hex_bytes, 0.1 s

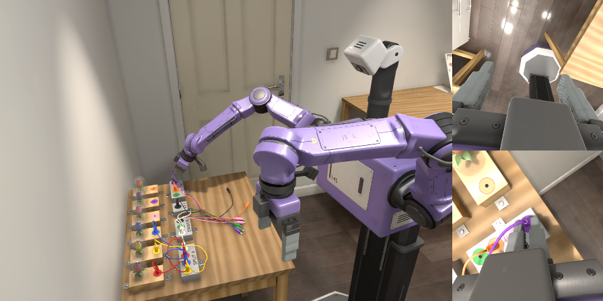R -277 814 1299, -54 84 12, 22 0 98, 10. L 78 500 534, 0 100 0, -36 0 93, 94. Base. Camera 882, -3 47 88, 100 6 0

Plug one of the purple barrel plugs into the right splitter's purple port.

7EA7FE817800800800FF4800800800800800800000800800800
